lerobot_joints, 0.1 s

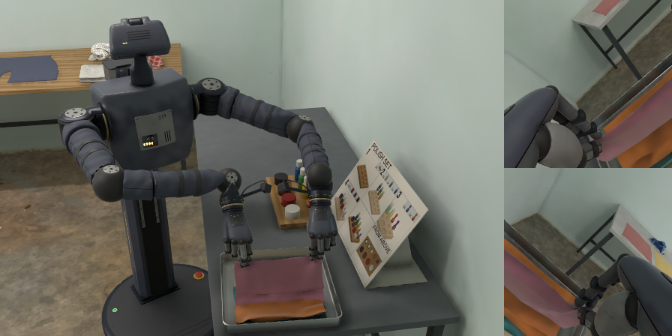R joints 87 6 -98 83 42 -89 99, 618 27 145, 15 -7 -99, 94 -31 16, 0, tips 13 38 122, 23 50 126, 6 56 123, -10 43 56, -22 42 51. L joints 72 41 -71 74 77 -46 -5, 704 201 145, 15 -7 -99, -81 56 -16, 0, tips 17 -35 124, 23 -48 125, 5 -43 124, -10 -43 56, -22 -41 51. Torso joints 667. Base. Camera 1558 -519 1070, -74 45 -50, 53 85 -1
{"right_j1.pos": 86.8, "right_j2.pos": 5.5, "right_j3.pos": -97.6, "right_j4.pos": 82.5, "right_j5.pos": 42.1, "right_j6.pos": -89.3, "right_j7.pos": 99.5, "right_grip.pos": 0, "right_thumb_x.pos": 13.3, "right_thumb_y.pos": 38.5, "right_thumb_z.pos": 122.2, "right_index_x.pos": 22.8, "right_index_y.pos": 49.9, "right_index_z.pos": 125.5, "right_middle_x.pos": 6.2, "right_middle_y.pos": 55.7, "right_middle_z.pos": 122.9, "right_ring_x.pos": -10.0, "right_ring_y.pos": 42.6, "right_ring_z.pos": 55.7, "right_little_x.pos": -21.9, "right_little_y.pos": 41.9, "right_little_z.pos": 50.8, "left_j1.pos": 71.8, "left_j2.pos": 40.7, "left_j3.pos": -70.9, "left_j4.pos": 73.9, "left_j5.pos": 77.2, "left_j6.pos": -46.4, "left_j7.pos": -5.4, "left_grip.pos": 0, "left_thumb_x.pos": 16.8, "left_thumb_y.pos": -35.2, "left_thumb_z.pos": 124.1, "left_index_x.pos": 23.0, "left_index_y.pos": -47.9, "left_index_z.pos": 124.9, "left_middle_x.pos": 4.6, "left_middle_y.pos": -43.1, "left_middle_z.pos": 123.7, "left_ring_x.pos": -10.0, "left_ring_y.pos": -42.8, "left_ring_z.pos": 56.0, "left_little_x.pos": -21.8, "left_little_y.pos": -41.4, "left_little_z.pos": 51.0, "t1.pos": 667.3, "forward.pos": 0.0, "left.pos": 0.0, "turn_left.pos": 0.0}

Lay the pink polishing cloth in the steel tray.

{"right_j1.pos": 85.6, "right_j2.pos": 4.7, "right_j3.pos": -97.8, "right_j4.pos": 84.9, "right_j5.pos": 41.3, "right_j6.pos": -91.6, "right_j7.pos": 102.0, "right_grip.pos": 0, "right_thumb_x.pos": 17.2, "right_thumb_y.pos": 52.0, "right_thumb_z.pos": 117.3, "right_index_x.pos": 20.0, "right_index_y.pos": 37.2, "right_index_z.pos": 120.8, "right_middle_x.pos": 6.0, "right_middle_y.pos": 53.1, "right_middle_z.pos": 121.7, "right_ring_x.pos": -10.1, "right_ring_y.pos": 42.9, "right_ring_z.pos": 55.5, "right_little_x.pos": -21.5, "right_little_y.pos": 41.9, "right_little_z.pos": 50.8, "left_j1.pos": 70.1, "left_j2.pos": 43.9, "left_j3.pos": -70.9, "left_j4.pos": 78.4, "left_j5.pos": 76.1, "left_j6.pos": -46.1, "left_j7.pos": -3.4, "left_grip.pos": 0, "left_thumb_x.pos": 17.0, "left_thumb_y.pos": -53.6, "left_thumb_z.pos": 117.1, "left_index_x.pos": 20.2, "left_index_y.pos": -37.8, "left_index_z.pos": 121.2, "left_middle_x.pos": 5.4, "left_middle_y.pos": -37.7, "left_middle_z.pos": 120.2, "left_ring_x.pos": -9.9, "left_ring_y.pos": -42.4, "left_ring_z.pos": 56.1, "left_little_x.pos": -21.4, "left_little_y.pos": -41.4, "left_little_z.pos": 51.0, "t1.pos": 667.3, "forward.pos": 0.0, "left.pos": 0.0, "turn_left.pos": 0.0}
